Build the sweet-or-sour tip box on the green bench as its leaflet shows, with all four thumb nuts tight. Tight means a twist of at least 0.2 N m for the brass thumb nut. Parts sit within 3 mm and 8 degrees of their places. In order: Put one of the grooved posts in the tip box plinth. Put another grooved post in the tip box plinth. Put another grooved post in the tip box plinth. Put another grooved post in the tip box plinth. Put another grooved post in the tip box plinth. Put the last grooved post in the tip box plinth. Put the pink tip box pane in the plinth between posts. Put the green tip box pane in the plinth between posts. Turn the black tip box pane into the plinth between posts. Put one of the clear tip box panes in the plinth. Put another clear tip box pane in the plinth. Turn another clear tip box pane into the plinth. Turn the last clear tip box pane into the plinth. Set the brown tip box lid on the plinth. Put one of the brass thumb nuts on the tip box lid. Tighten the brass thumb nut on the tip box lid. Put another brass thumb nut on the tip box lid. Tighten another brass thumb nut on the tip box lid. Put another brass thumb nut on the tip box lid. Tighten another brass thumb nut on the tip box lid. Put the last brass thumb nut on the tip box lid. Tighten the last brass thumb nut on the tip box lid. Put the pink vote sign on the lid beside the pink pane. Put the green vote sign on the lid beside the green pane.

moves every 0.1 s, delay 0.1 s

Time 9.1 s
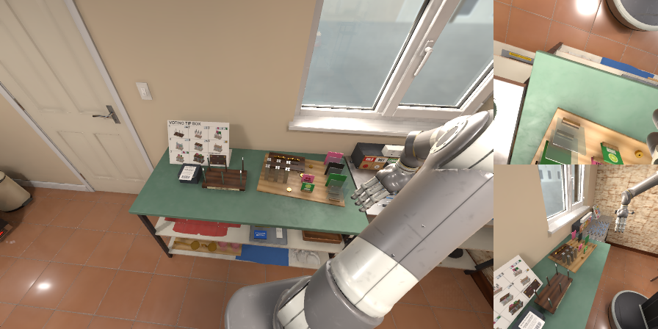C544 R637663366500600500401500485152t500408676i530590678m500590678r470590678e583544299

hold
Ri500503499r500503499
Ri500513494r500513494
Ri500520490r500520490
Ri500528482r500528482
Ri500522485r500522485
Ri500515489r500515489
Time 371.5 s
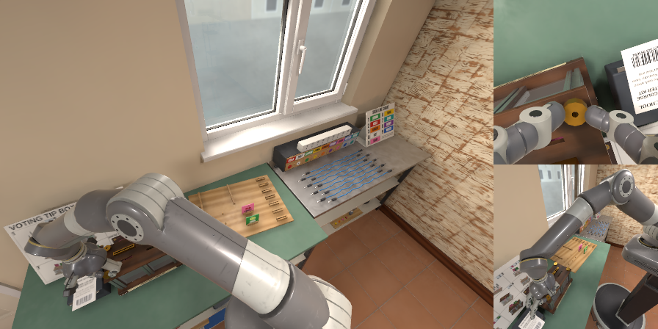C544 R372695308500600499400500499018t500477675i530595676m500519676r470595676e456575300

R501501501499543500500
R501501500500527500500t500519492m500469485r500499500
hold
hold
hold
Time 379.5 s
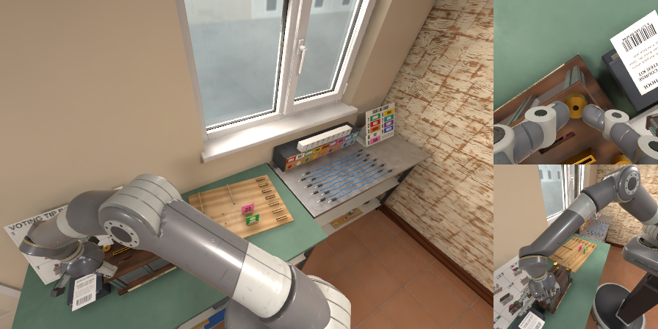C544 R372692308500600500400500507011t500482676i530625657m500516678r470625657e457572296

R500500500500449500500
R500500500500449500500
R500500500500450500500
R500500500500450500500
R500500500501450500500
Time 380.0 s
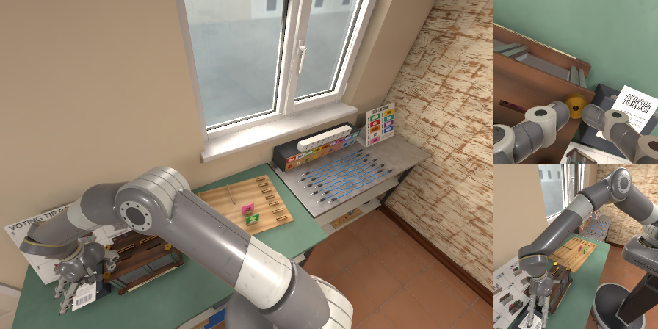C544 R372692308500600500440500420011t500482676i530625657m500516678r470625657e459574304

R500500500501461500500
R501500500500481500500
hold
R500500500
hold
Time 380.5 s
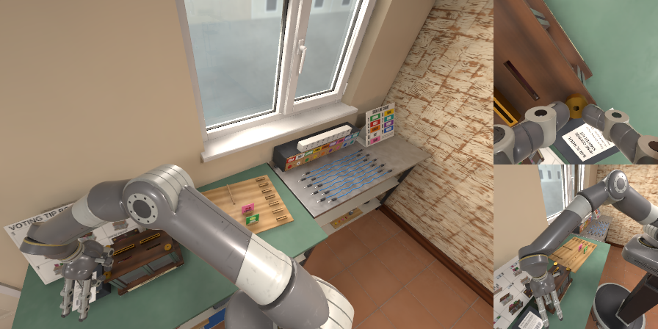C544 R372691308500600500483500401011t500482676i530625657m500516678r470625657e460576307

R500502500
R501506500
R501507500500510500500
R501505501500530500500
R500505501500545499500
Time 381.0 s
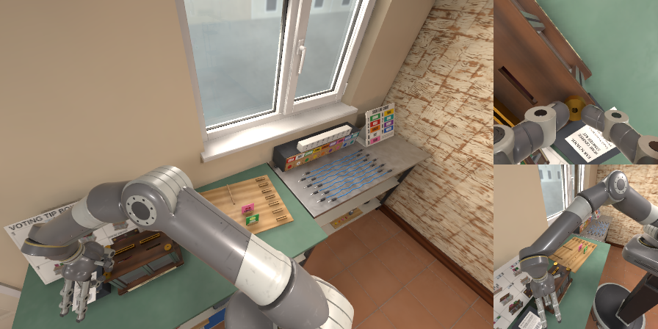C544 R372693308499600500462500408011t500481676i530625657m500516677r470625657e459576306

R500505501500550499500
R500505501500551500500m500502502
R501505501500551500500
R501505501500552499500
R501505501500553499500m500503502
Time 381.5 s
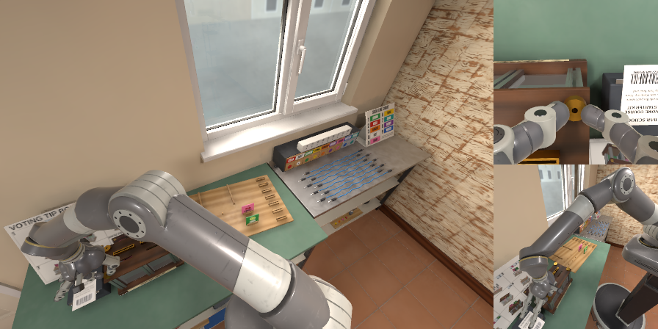C544 R372693308499600499405499470011t500481676i530625657m500515677r470625657e457574301

R501505501500553499500
R502505501500553499500m500503503
R502505501500553499500m500503503e497499489
R502505500500553499500m500504503
R502506500500553499500
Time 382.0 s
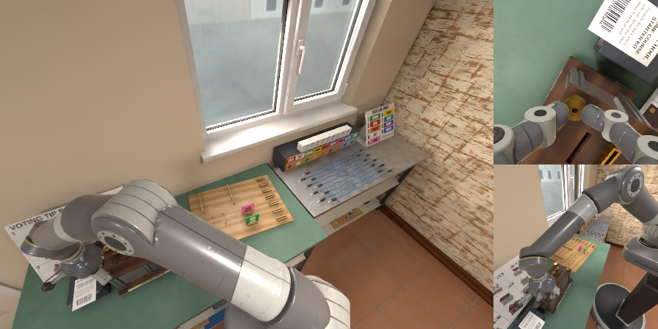C544 R371693308499600500432500573011t500481676i530625657m500515678r470625657e455573292

R502506500500554499500
R502506500500554499500
R502506500499555499500m500505503
R502506499499555500500
R502506499500555500500
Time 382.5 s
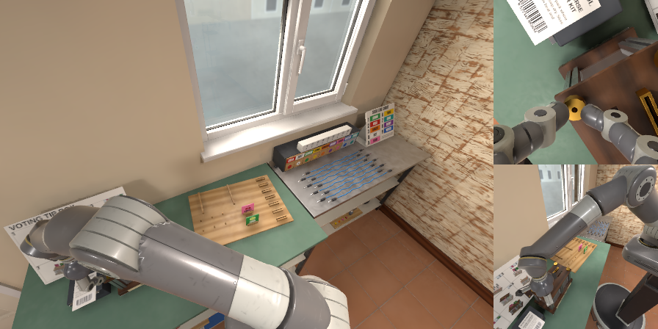C544 R372693309499600500519500598010t500481676i530625657m500515678r470625657e453572285

R501506499500556499500m500506503
R501506499499556499500
R501506499499555500500m500507503
R501506498499555500500
R501506498499555500500m500507503
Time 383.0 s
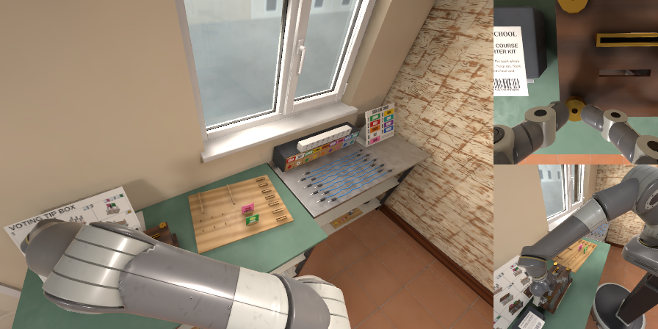C544 R372693309499600500595501530011t500481676i530625657m500515678r470625657e450574275

R500503498500541500500
R500499498500518499500m500507503
R500497499500489500500m500506502
R500496500500462501500m500498499
R501498501500449500500m500495498
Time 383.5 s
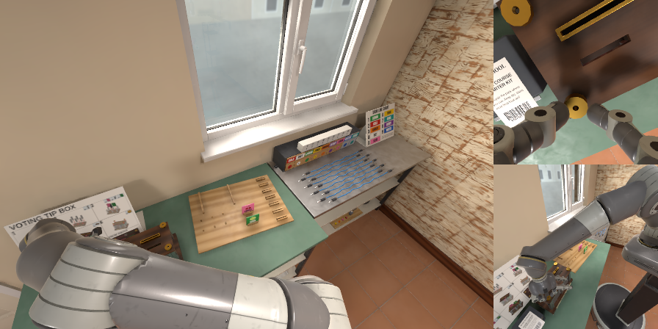C544 R372692308500600500599500511017t500481676i530625657m500522680r470625657e450574272

R500500501500446500500m500495498
R500500500500445500500
R501499500500445500500
R501499499500445500500
R500500500500445500500
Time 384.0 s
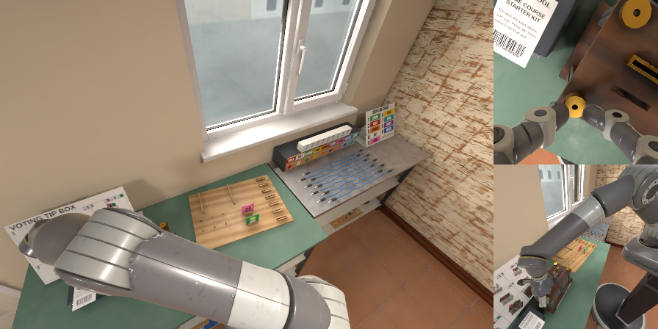C544 R372692308500600500538500593013t500481676i530625657m500517679r470625657e453572282

R500500500499446500500
R500500500499446500500
R500500500500446500500
R500500500500447500500
R500500500500448500500
